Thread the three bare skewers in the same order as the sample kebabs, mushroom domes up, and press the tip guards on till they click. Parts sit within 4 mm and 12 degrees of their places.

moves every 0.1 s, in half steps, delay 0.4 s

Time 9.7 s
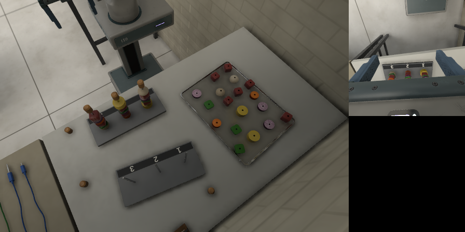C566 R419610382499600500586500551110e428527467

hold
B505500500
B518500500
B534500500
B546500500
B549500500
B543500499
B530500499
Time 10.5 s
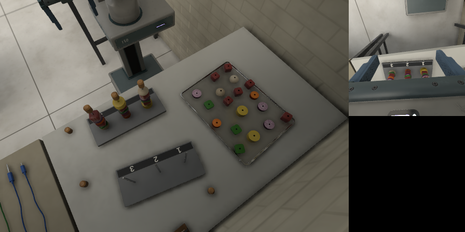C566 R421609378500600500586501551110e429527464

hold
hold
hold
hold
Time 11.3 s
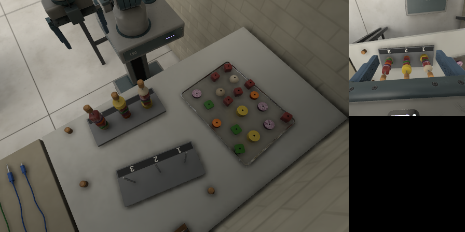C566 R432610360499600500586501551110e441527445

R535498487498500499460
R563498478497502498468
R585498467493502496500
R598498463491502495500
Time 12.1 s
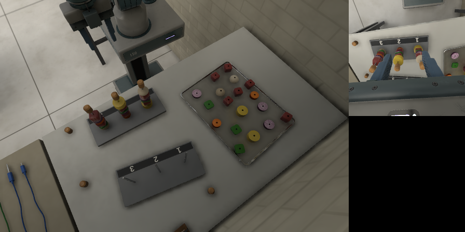C566 R447609354501600496586501550058e442527443

R602496461486504492500
R602496461486504492500
R602498461484504491500
R602496461484504491500
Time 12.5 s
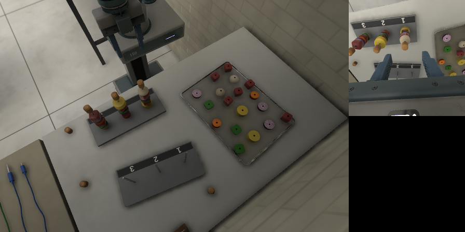C566 R469609346506599488588501548058e446527437

R599496461484504491500
R599496461484504491500
R602496461484504491500
R602496461484504491500
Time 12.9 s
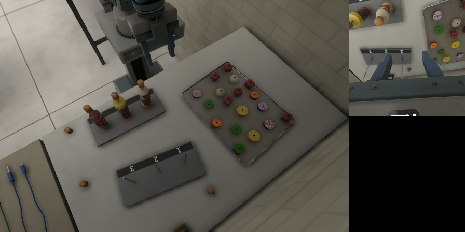C566 R492608337511597477589501545058e451527430

R602498461483504493500
R599498461485504494500
R599496461486504492500
R600498460486504492500
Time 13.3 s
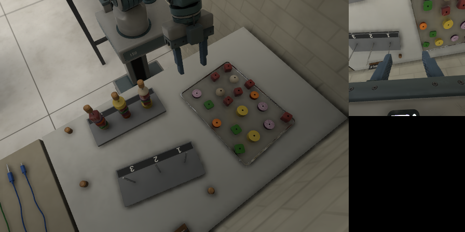C566 R514607329516593466591500542058e459528422

R601498462485504494500
R601500462487504495500
R601498462488504493500
R598500463490502494500
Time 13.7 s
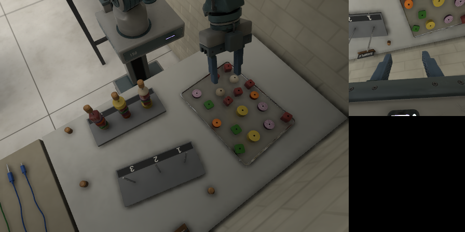C566 R536607320519588456592500539058e469531414

R590500465490502497500
R570502473
R546502482497500498500
R521500491497500498500
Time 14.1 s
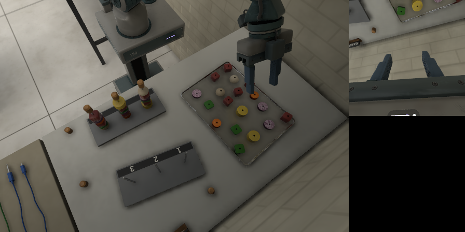C566 R557607312520583447593500536058e484538406

hold
hold
hold
hold
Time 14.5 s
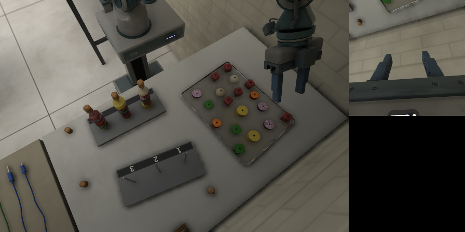C566 R571607307521580444594500535058e495546400

hold
R500502500
R500510500e503512504
R500522500e503524504
R500534500e501536503
R498544499e500542500
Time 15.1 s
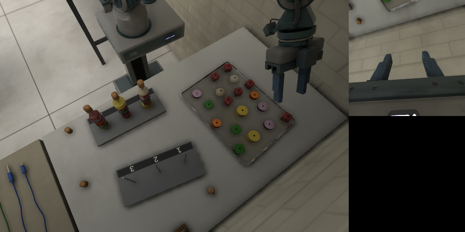C566 R571607307521580444594500535058e496546400

R498554499e500544500
R500550500e501542498
R500544500e500540500
R500540500e500540500
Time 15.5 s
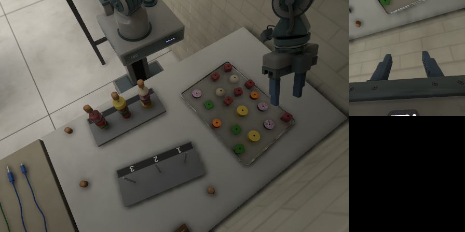C566 R571613307521580444594500535058e496551401

R500538500e500540500
R500538500e500540500
R498536499e499540502
R498538499e499540502
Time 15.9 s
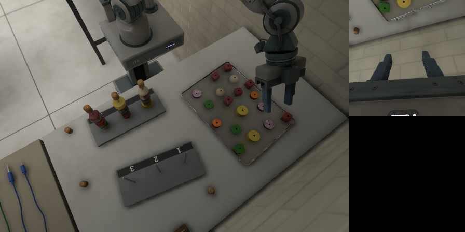C566 R571624307521580444594500535058e496560401

R500540500e500540500
R500542500e500540500
R500540500e500540500
R500538500e500540500
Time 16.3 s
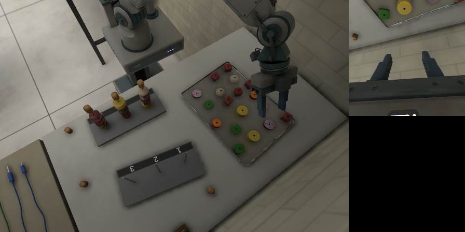C566 R571632307521580443594500535058e496569401

R500536500e500540500
R500538500e500540500
R500540500e500540500
R500536500e497540501
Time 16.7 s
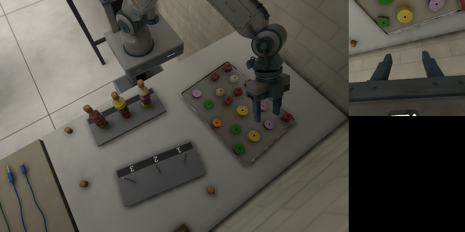C566 R571640307521580444594500535058e496577401

R500526500e497536501
Re497520501
R497502501
hold
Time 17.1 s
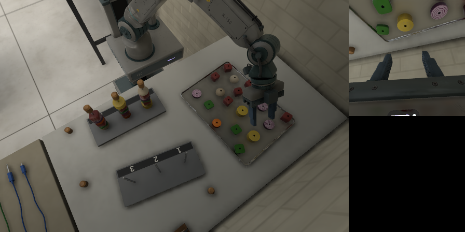C566 R571650307521580444594500535058e496586401

hold
hold
R505514491
R508530482
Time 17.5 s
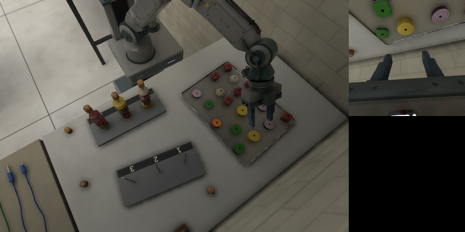C566 R571652307521580444594500535058e496591401

R512554475500498500500
R513570473
R510580478
R505578487
R500558496
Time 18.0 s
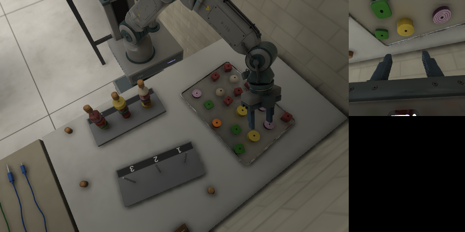C566 R572655305521580444594500535058e497592399

R500538500500498500500
R499518502
R499506502
hold
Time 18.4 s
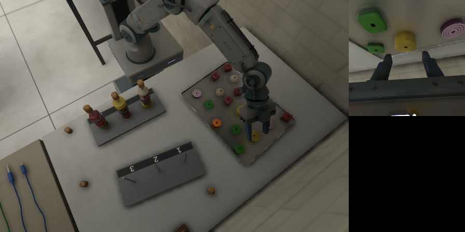C566 R574671300521580444593500536058e502598394

R500498500500500500489
R500500500
hold
hold
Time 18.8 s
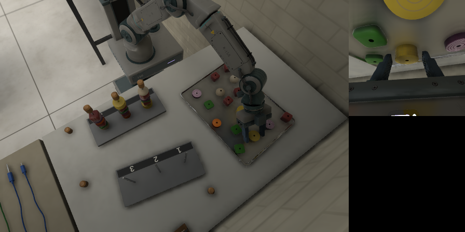C566 R574676300522580444593500537058e503600394

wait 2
R500500500500500500497
R500500500500500500496
hold
R500500500500500500497
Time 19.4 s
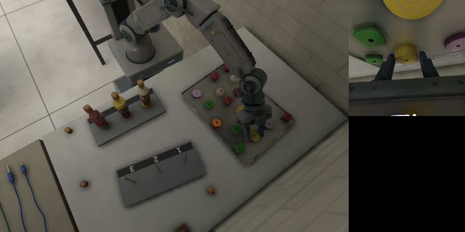C566 R574676300522580444593500537047e503600394

hold
hold
R500490500
R500474500
R487450495
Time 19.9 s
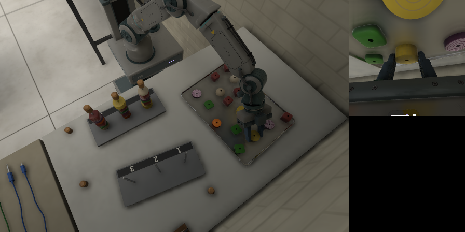C566 R574676300522580444593500537041e503600394

R466430488
R443420480
R431422475
R423428473
R420432471
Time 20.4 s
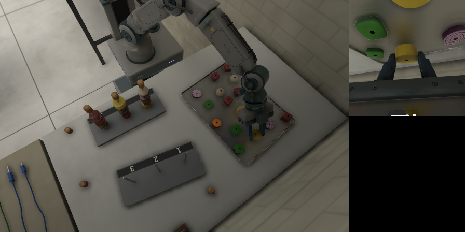C566 R573671300522580444593500537041e502598394

R420436471
R418438470
R415440468
R412444469
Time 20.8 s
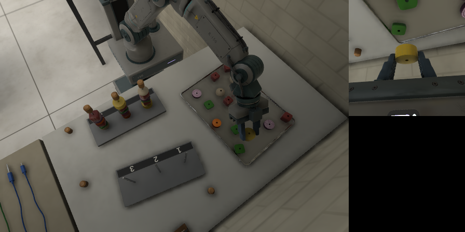C566 R559654295522580444593500537041e490590395

R410448468
R410450468
R408458467
R407468466
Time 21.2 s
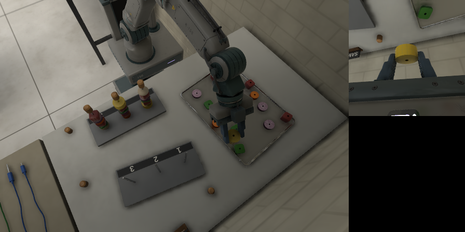C566 R543642290522580444593500537041e479585395

R418478470
R441490479
R467498486
hold
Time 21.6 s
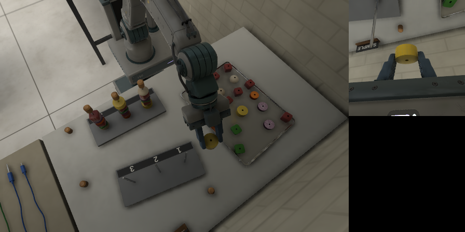C566 R521630282522580444593500537041e470583395

hold
hold
R499500502
R498508499
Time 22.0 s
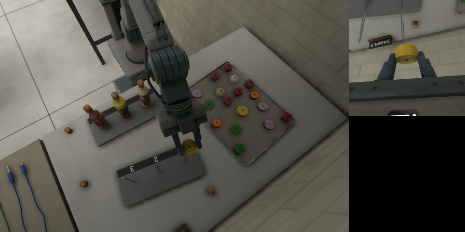C566 R508627277522580444593500537041e465582393

R499522497
R499532497
R499532497
R500528500
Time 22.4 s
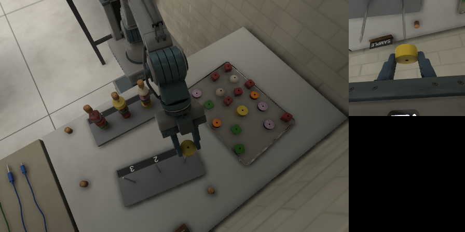C566 R507627277522580444593500537041e465582393

R500524500
R500528500
R500540500
R500560500
